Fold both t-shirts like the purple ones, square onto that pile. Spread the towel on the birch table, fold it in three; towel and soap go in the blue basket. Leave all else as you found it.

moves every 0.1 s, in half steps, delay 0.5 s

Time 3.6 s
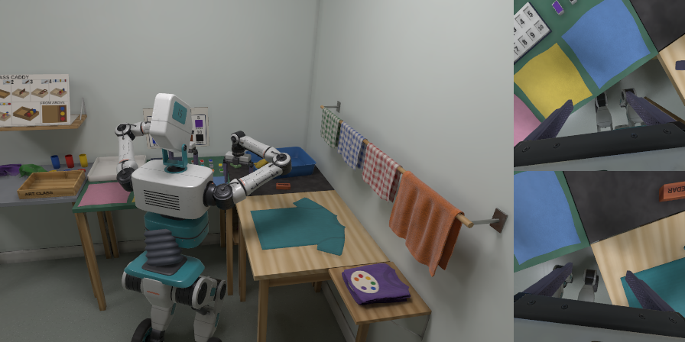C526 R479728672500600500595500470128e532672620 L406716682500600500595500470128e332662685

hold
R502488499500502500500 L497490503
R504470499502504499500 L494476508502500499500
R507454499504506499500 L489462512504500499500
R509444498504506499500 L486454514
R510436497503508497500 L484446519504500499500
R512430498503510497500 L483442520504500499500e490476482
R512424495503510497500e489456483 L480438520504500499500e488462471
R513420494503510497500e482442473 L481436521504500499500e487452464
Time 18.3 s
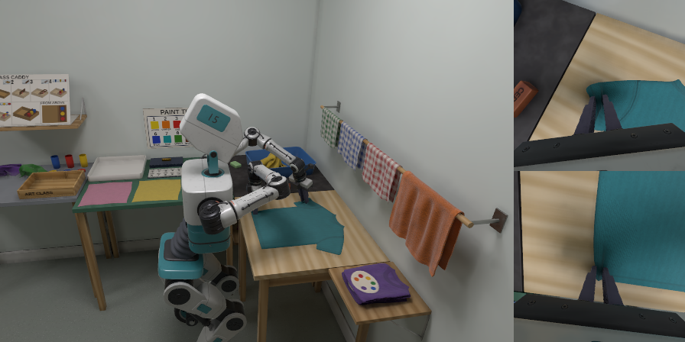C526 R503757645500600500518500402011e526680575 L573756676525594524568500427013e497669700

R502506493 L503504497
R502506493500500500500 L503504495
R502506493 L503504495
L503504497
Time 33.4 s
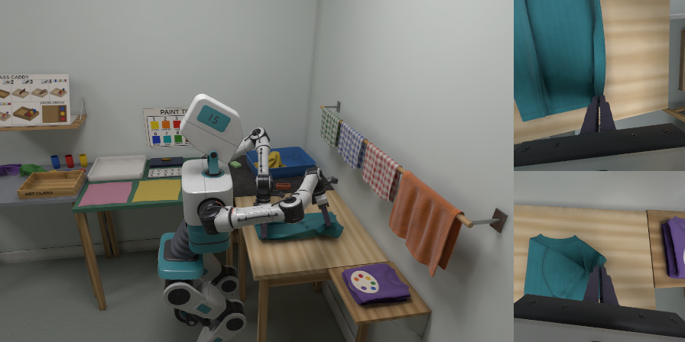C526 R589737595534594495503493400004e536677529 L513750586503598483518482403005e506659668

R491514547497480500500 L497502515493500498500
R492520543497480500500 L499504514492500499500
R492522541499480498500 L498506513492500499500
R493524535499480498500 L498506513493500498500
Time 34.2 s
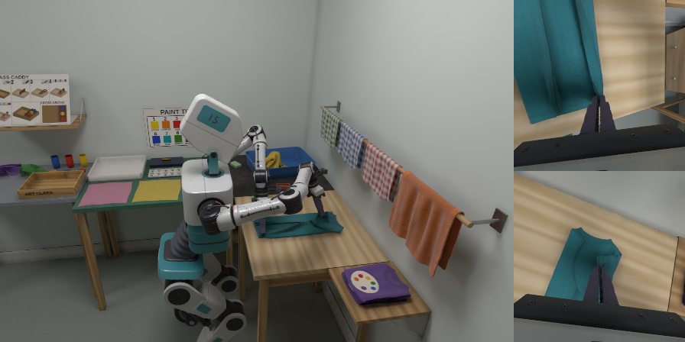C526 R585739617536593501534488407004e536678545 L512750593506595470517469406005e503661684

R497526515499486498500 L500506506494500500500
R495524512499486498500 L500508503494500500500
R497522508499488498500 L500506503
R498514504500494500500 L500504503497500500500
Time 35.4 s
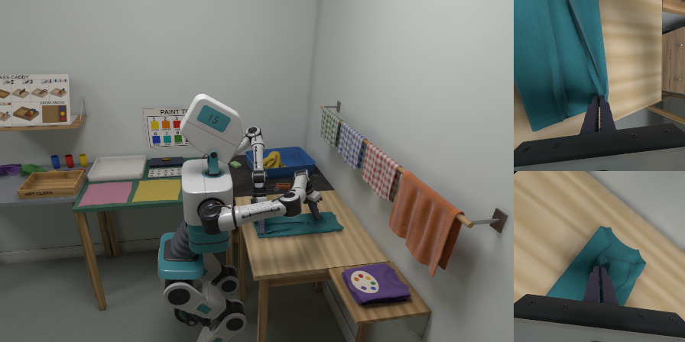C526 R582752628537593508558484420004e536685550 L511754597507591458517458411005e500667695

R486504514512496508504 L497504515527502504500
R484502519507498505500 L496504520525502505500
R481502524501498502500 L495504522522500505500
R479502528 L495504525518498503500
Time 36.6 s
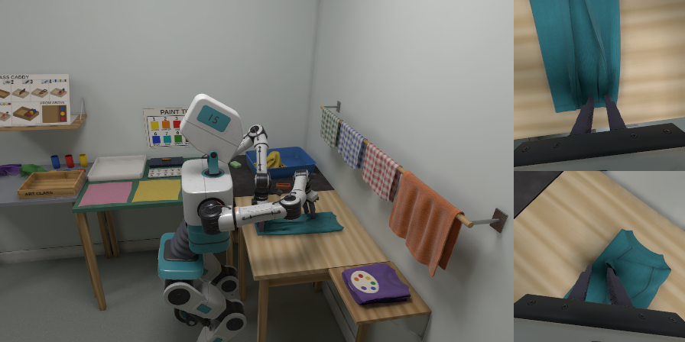C526 R574752638526594522564500423036e537688551 L509755607500600500518500402027e504657676

L498490507
hold
hold
hold
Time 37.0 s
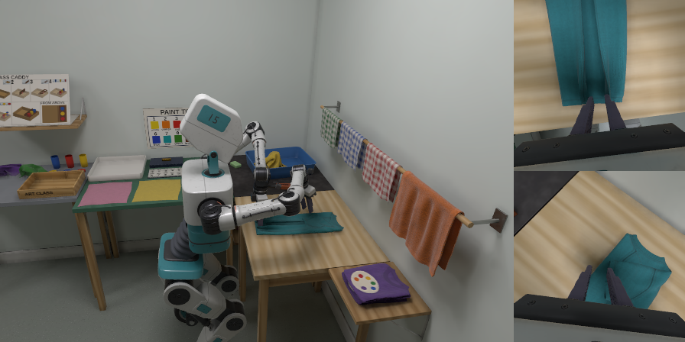C526 R572746641526594522564500423036e536684553 L508748613500600500518500402026e499654682

R502498487500510503500 L502498514500502500500
R506496474498518504500 L505494530500504497500
R508494469498520504500 L507492539500506497500
R508494469500522506500 L509492542500506497503
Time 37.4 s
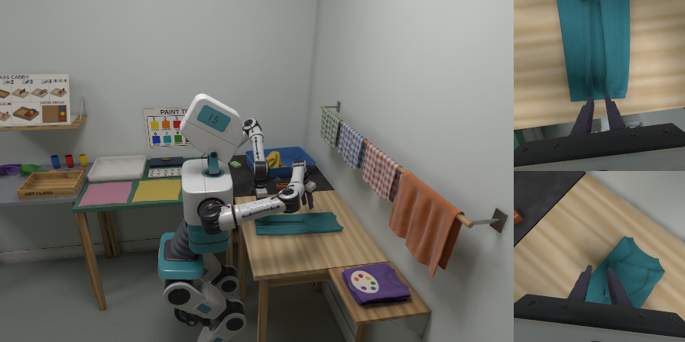C526 R572742641526594522564500423036e535682554 L507744615500600500518500402026e496653686

R510494468500524506500 L510492546500508497500
R510494468500524506500 L512490548502508496504
R508494467497524505500 L513490549502508496500
R510494468497526505500 L516490550500508494500e464506541
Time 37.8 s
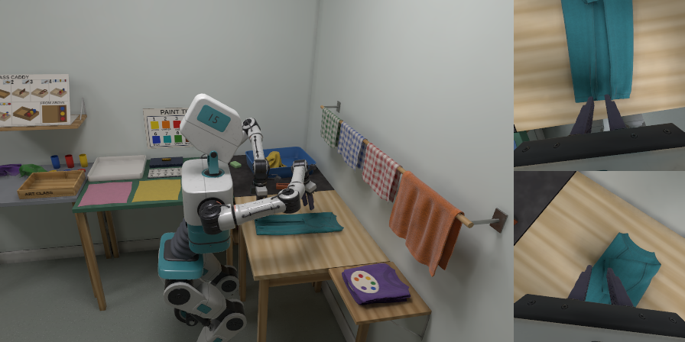C526 R572741638526595519557501418036e535682552 L508743619501600500516500401026e495653689

R510494468500526506500 L520490551500508494500
R510494468500526506500 L520488551502508496503
R510494468498528507500 L523490549502510496500
R511494470498528507500 L527492548500510494500
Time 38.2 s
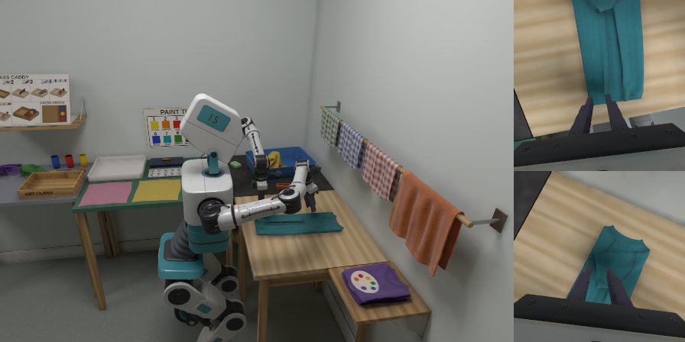C526 R574740630525596514541502409036e536680549 L511741630504600500510500400030e489655699

R511496470498528507500 L530494545502510493500
R509496471498530507500 L532494541502510493503
R511496472498530507500 L537494534502510493500
R510498475498530507500 L540496529500512494500
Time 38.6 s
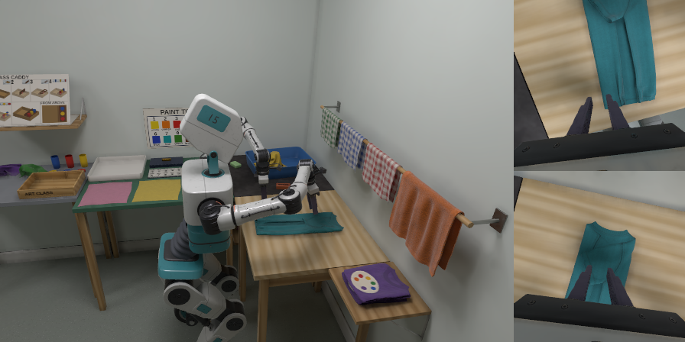C526 R576738623523597508522503402036e536679547 L515738641508600499503499400033e482658708

R510500475498530507500 L545500525499514493500e492510509
R510498478498530507500 L549500521498518488500e492510509
R510498481501530507500 L555498521498520488500e496516511
R510500484504530507500 L559500520497520490500e502520509
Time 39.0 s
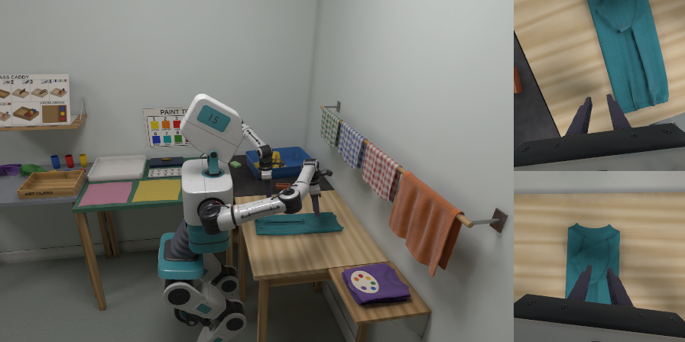C526 R579737617519598502499502400036e536678547 L522737650512599499495500400036e476662715

R510502484506530510500 L565502521497518490500e504516505
R510500487508530509500 L567500520497518487500e505514503
R510500487508530509500 L568500518497520487500e510518502
R512500487508530509500 L568500518497520487500e513518500
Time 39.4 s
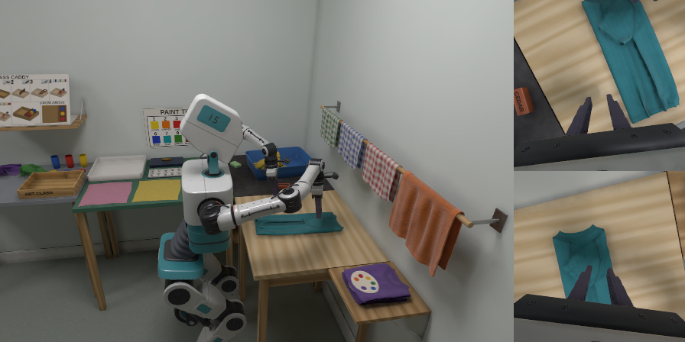C526 R581736612514599498476501403036e536678548 L532737655518598496482499402036e474665718

R515500487509530511500 L567502517497518490500e515512495
R514500488508530509500 L565500515497518490500
R512500490508530509500 L563500512497520487500
R515500493508530509500 L562502511497518487500
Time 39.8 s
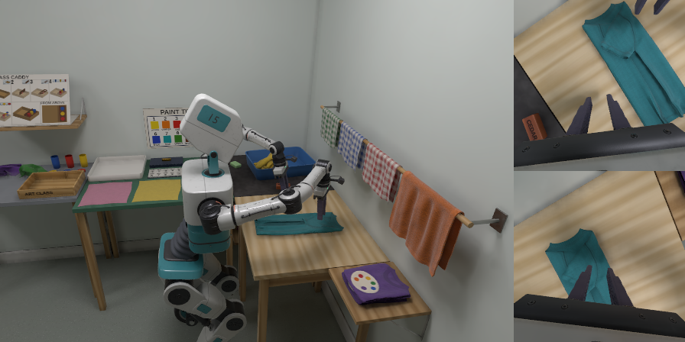C526 R583737608506600500454503411036e536679547 L547737660525596490468498405036e476669719

R516500494508530509500 L558502506497516490500
R513500497508530509500 L552502500496514493500
R514500498508530509500 L552502493496514493500
R516498500508530509500 L551506488496512493500
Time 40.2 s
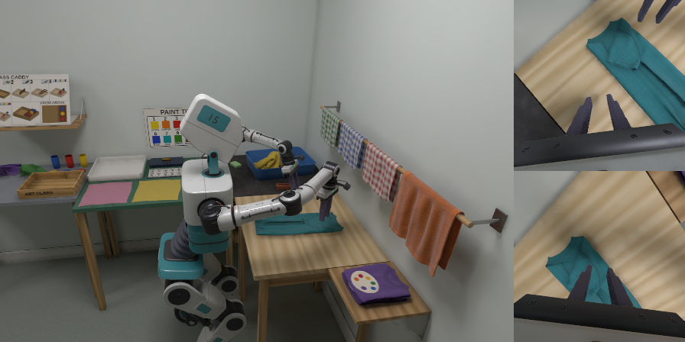C526 R586737606499600506435504425036e536681547 L561737663530594483454499411036e479672718

R515500503509528508500 L550508481495512494500
R514500504511528507500 L549508474495512494500e535510473
R515500505511528504500 L548506470495510494500e534510471
R516502507513528502500 L545508470496510493500e534514471
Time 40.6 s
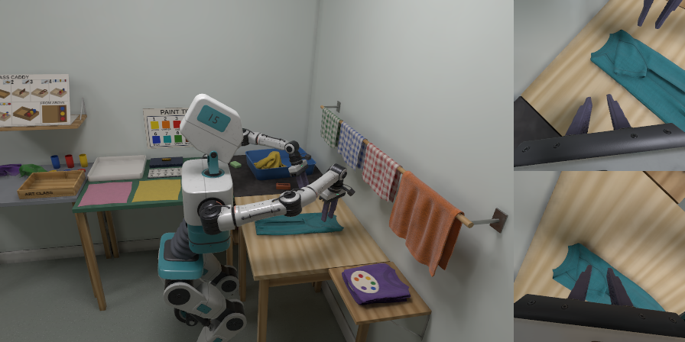C526 R589737604494599513419503442036e536682548 L574738664533591476443499418036e484676716

R518504509514528501500 L542508467498510494500e535516467
R518504509513528500500 L541508465496510495500e530514467
R519506510513526500500 L538508465496510495500
R519508510513524500500 L537510466498508494500
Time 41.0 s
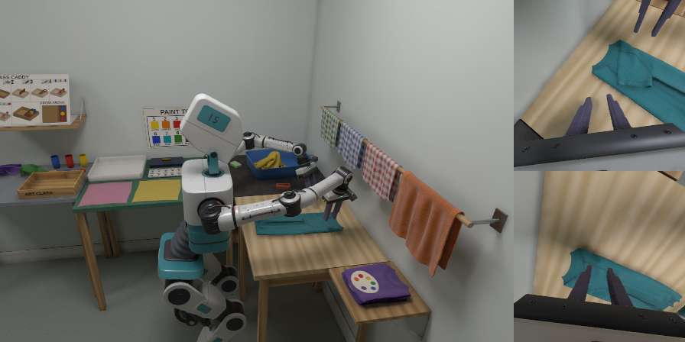C526 R592736605492597522408501462036e536683549 L585739659534589470435499424036e492679711

R519508510513524500500 L534508466498508494500
R518508511513526500500 L531506468496508495500
R518510511513524502500 L528508471497506497500
R518510511513524502500 L525506474497506497500
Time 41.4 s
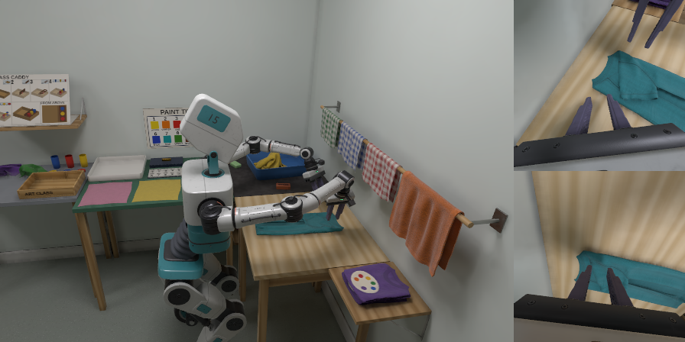C526 R596737607497595532402503482036e537685543 L594741652535587464429499429036e499682703

R518510511511524501500 L513504484
R518510511510522499500 L503500495
R518510511510520499500
R516510513510520499500
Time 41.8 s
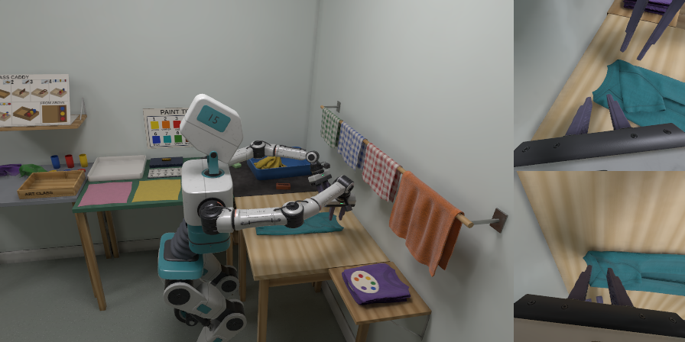C526 R600739609504591541400504502036e538688537 L601743644535585460425499434036e505686695

R517508514510520499500
R516508513510518499500
R508506506506512500500
R501502502503504500500
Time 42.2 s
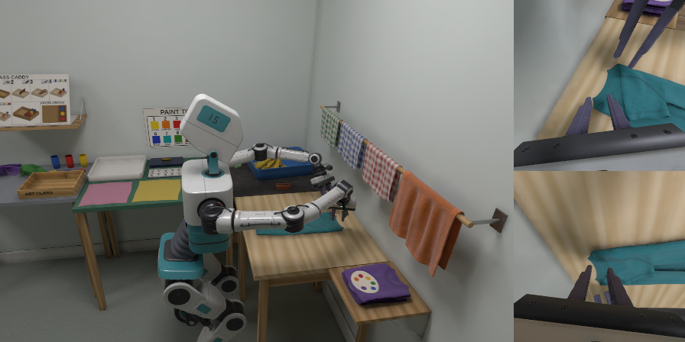C526 R604742612511588547402502520036e538691534 L604743641535584458424500435036e508688691

hold
hold
R496510498500502500500e499496490 L500512500500502500500
R493522495500504500500 L497524500500504500500
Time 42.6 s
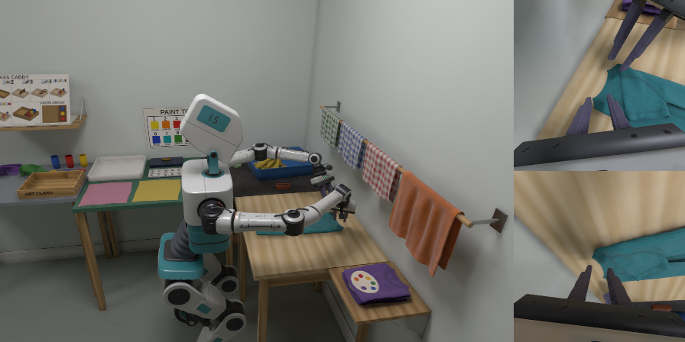C526 R608744614518584551406500533036e538694532 L604743641535584458424500435036e508688691

R491532492500506500500 L495532497500506500500
R489536491500506500503 L495534497500508500503
R491530492500506500500 L496530498500506500500
R494526492500506500500 L496526498500506500500
